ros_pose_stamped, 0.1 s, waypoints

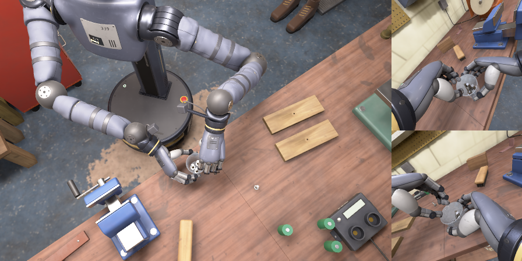R 454 416 54, -31 85 -44, 94 34 0, 58, tips 15 9 124, 21 82 126, 4 82 125, -12 78 122, -27 78 109. L 446 437 96, 16 -11 -98, -97 -19 -14, 19, tips 15 -30 124, 21 -63 125, 4 -64 125, -12 -64 122, -28 -84 109. Camera 666 485 1021, -32 -10 -94, -25 97 -1
right_pose: {position: {x: 0.4542, y: 0.4160, z: 0.0541}, orientation: {x: -0.487, y: -0.694, z: -0.304, w: 0.435}}
right_gripper: {position: 0.0579}
right_thumb: {thumb_x: 0.0154, thumb_y: 0.0090, thumb_z: 0.1245}
right_index: {index_x: 0.0210, index_y: 0.0819, index_z: 0.1257}
right_middle: {middle_x: 0.0044, middle_y: 0.0820, middle_z: 0.1253}
right_ring: {ring_x: -0.0123, ring_y: 0.0777, ring_z: 0.1217}
right_little: {little_x: -0.0272, little_y: 0.0783, little_z: 0.1089}
left_pose: {position: {x: 0.4461, y: 0.4372, z: 0.0957}, orientation: {x: -0.766, y: 0.635, z: -0.096, w: 0.009}}
left_gripper: {position: 0.0189}
left_thumb: {thumb_x: 0.0150, thumb_y: -0.0298, thumb_z: 0.1242}
left_index: {index_x: 0.0211, index_y: -0.0633, index_z: 0.1253}
left_middle: {middle_x: 0.0036, middle_y: -0.0642, middle_z: 0.1255}
left_ring: {ring_x: -0.0121, ring_y: -0.0642, ring_z: 0.1221}
left_little: {little_x: -0.0277, little_y: -0.0838, little_z: 0.1093}

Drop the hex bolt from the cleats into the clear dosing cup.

right_pose: {position: {x: 0.4541, y: 0.4161, z: 0.0542}, orientation: {x: -0.487, y: -0.693, z: -0.304, w: 0.435}}
right_gripper: {position: 0.0612}
right_thumb: {thumb_x: 0.0154, thumb_y: 0.0069, thumb_z: 0.1245}
right_index: {index_x: 0.0208, index_y: 0.0842, index_z: 0.1258}
right_middle: {middle_x: 0.0043, middle_y: 0.0843, middle_z: 0.1255}
right_ring: {ring_x: -0.0123, ring_y: 0.0797, ring_z: 0.1217}
right_little: {little_x: -0.0272, little_y: 0.0803, little_z: 0.1089}
left_pose: {position: {x: 0.4443, y: 0.4412, z: 0.1138}, orientation: {x: -0.766, y: 0.635, z: -0.098, w: 0.010}}
left_gripper: {position: 0.0577}
left_thumb: {thumb_x: 0.0150, thumb_y: -0.0089, thumb_z: 0.1248}
left_index: {index_x: 0.0211, index_y: -0.0847, index_z: 0.1259}
left_middle: {middle_x: 0.0036, middle_y: -0.0812, middle_z: 0.1255}
left_ring: {ring_x: -0.0121, ring_y: -0.0832, ring_z: 0.1221}
left_little: {little_x: -0.0267, little_y: -0.0938, little_z: 0.1073}
